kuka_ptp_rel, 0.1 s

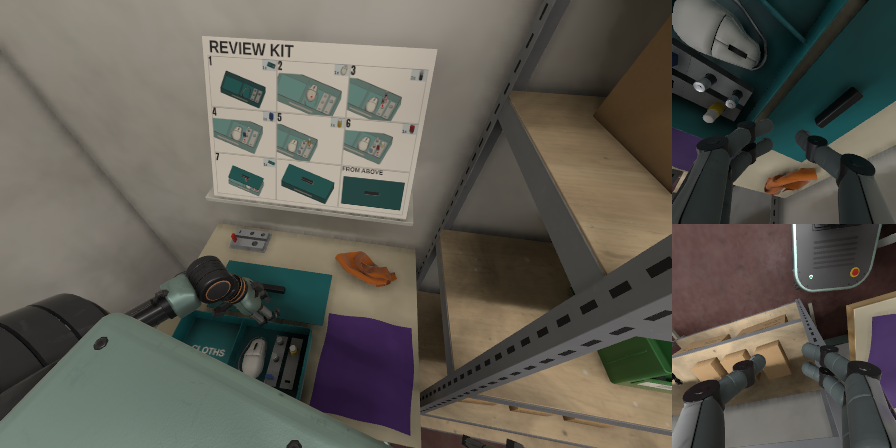R joints -46 6 135 0 -79 -84, 220 -259 880, 18 -5 -98, 4 100 -4, 39, tips 0 -29 146, 12 27 147, -12 27 147. L joints -33 46 127 41 -66 -108, 323 304 910, 26 -20 -95, 67 74 3, 23, tips 0 21 146, 12 -20 147, -12 -20 147. Torso joints 839. Base. Head 22 50. Camera 123 31 1596, 60 24 -77, 37 -93 0

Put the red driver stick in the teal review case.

R: PTP_REL {A1 0.03, A2 -0.10, A3 -0.01, A4 -0.07, A5 -0.03, A6 -0.08}
L: PTP_REL {A1 0.22, A2 1.71, A3 -1.97, A4 -1.32, A5 2.87, A6 6.65}
L: GRIP(23.2)
